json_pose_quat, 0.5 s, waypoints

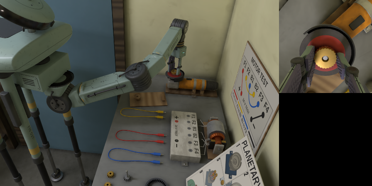R 651 430 985, 0 0 -100, 86 -51 0, 38. Base. Camera 814 -666 1633, -26 76 -60, 95 32 1
{"arm": {"position": [0.651, 0.430, 0.985], "rotation": [0.001, -0.870, -0.494, -0.001], "gripper": 0.038}, "base": [0.000, 0.000, 0.000]}

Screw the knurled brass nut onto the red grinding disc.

{"arm": {"position": [0.650, 0.431, 0.982], "rotation": [0.000, -0.998, 0.056, 0.002], "gripper": 0.027}}
